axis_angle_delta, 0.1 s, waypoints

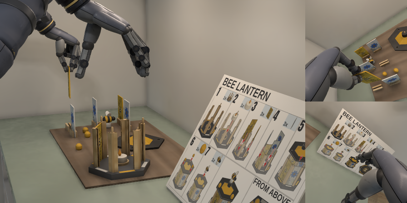R 554 -279 315, 0 0 -100, 100 0 0, 96, tips 15 -12 123, 21 106 124, 4 106 125, -13 107 122, -28 104 102. L 539 402 219, 2 -2 -100, -98 -19 -2, 0, tips 14 -39 125, 23 -50 125, 7 -54 125, -10 -40 61, -21 -40 55. Camera 386 -1223 470, 25 94 -22, 97 -26 -1

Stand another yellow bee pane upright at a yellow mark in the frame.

right position: 0.1 -0.1 0.0; rotation: 0.37 0.26 0.89 0.1
left position: 3.3 -8.8 2.5; rotation: -0.15 -0.11 0.98 6.1; gripper: 0.0; thumb: 0.3 -1.5 -0.5; index: -0.1 0.3 -0.1; middle: 0.0 0.4 -0.2; ring: 0.0 0.0 -0.3; little: 0.0 0.0 -0.2
